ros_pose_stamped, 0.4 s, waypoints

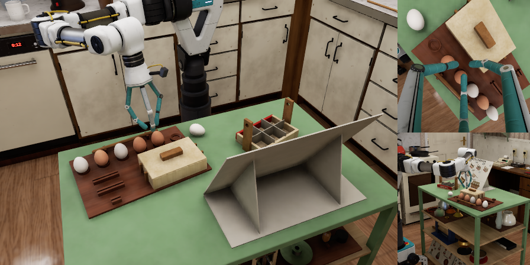R 495 -390 118, 18 6 -98, 40 -91 2, 26, tips 0 -19 199, 17 10 200, -17 10 199. Base. Camera 1342 -627 737, -72 34 -60, 45 89 -3
pose: {position: {x: 0.4950, y: -0.3902, z: 0.1183}, orientation: {x: -0.974, y: -0.206, z: -0.094, w: 0.012}}
gripper: {position: 0.0260}
thumb: {thumb_x: 0.0000, thumb_y: -0.0192, thumb_z: 0.1993}
index: {index_x: 0.0168, index_y: 0.0099, index_z: 0.1996}
middle: {middle_x: -0.0166, middle_y: 0.0101, middle_z: 0.1992}
base: {forward: 0.0000, left: 0.0000, turn_left: 0.000}

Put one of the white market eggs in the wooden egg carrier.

pose: {position: {x: 0.4556, y: -0.4974, z: 0.0952}, orientation: {x: -0.965, y: -0.232, z: -0.119, w: 0.006}}
gripper: {position: 0.0262}
index: {index_x: 0.0165, index_y: 0.0098, index_z: 0.1995}
middle: {middle_x: -0.0173, middle_y: 0.0101, middle_z: 0.1993}
base: {forward: 0.0000, left: 0.0001, turn_left: 0.000}
